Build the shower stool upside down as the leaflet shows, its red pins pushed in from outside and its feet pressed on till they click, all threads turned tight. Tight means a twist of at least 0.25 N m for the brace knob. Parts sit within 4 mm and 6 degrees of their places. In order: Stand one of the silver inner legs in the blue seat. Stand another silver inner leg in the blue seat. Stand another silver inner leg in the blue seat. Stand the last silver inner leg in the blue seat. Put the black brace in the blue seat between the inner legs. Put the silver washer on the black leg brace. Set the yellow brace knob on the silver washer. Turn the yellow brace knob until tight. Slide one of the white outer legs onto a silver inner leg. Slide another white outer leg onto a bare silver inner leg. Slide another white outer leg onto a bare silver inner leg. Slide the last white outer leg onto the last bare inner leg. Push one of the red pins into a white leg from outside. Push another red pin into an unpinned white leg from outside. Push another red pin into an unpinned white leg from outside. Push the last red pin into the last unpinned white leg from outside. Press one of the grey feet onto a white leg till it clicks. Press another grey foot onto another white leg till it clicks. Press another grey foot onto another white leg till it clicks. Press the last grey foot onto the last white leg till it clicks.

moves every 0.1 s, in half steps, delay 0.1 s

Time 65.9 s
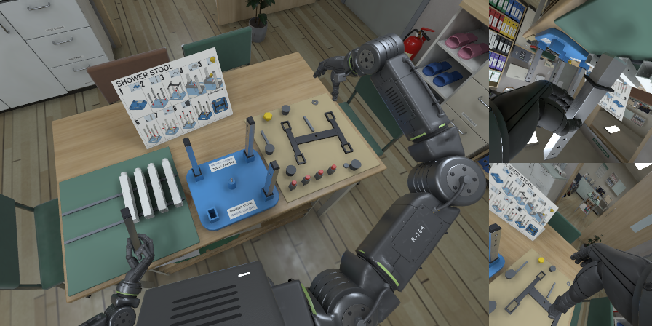C562 R558635389500600500461500592081t513490603i518589604m503590605r489590602l476588586e596613303 L421693289458471586415480452015t513476604i520448605m506448605r492464547l482465543e373657201

L552478449527500474500
L541484457519500480500
L528488468512500486500
L517494479506500493500
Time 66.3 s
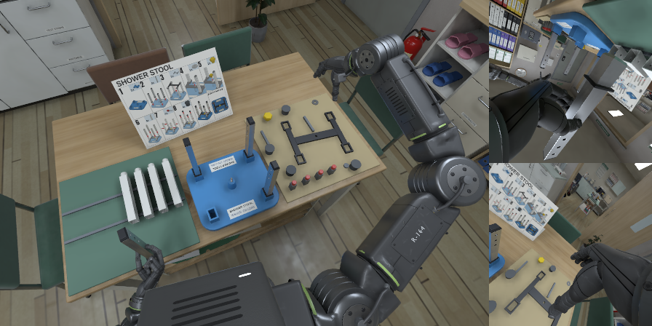C562 R558635389500600500461500592081t513490603i518589604m503590605r489590602l476588586e596613303 L428690282453466582414497450015t513476604i520448605m506448605r492464547l482465543e377663196

L509498490503500497500
hold
hold
hold
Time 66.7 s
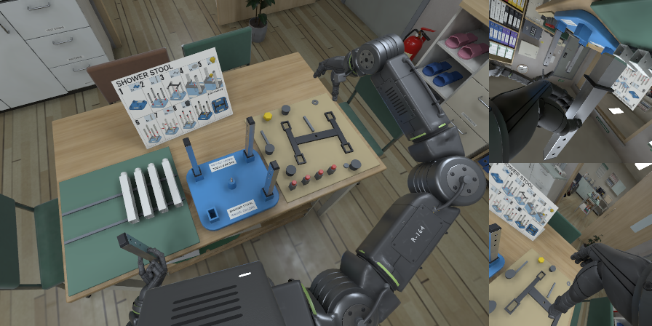C562 R558635389500600500461500592081t513490603i518589604m503590605r489590602l476588586e596613303 L430689281453466581414500450015t513476604i520448605m506448605r492464547l482465543e378665195

hold
hold
L499500498
hold
hold
L499498498
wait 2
B501498498
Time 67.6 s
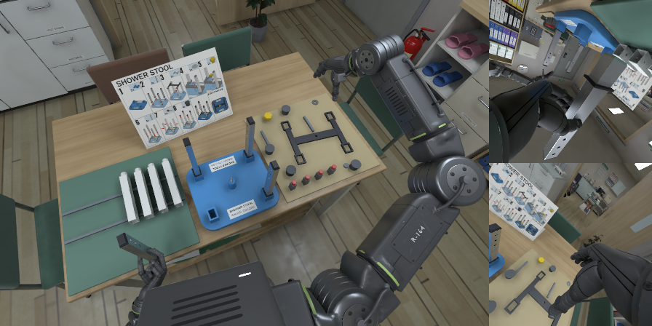C562 R558635389500600500461500592081t513490603i518589604m503590605r489590602l476588586e596613303 L429689280453465581414500450015t513476604i520448605m506448605r492464547l482465543e378665195

B503488488
Lt502482494m499510496r500499500 B507473474
B511460462
B512457459
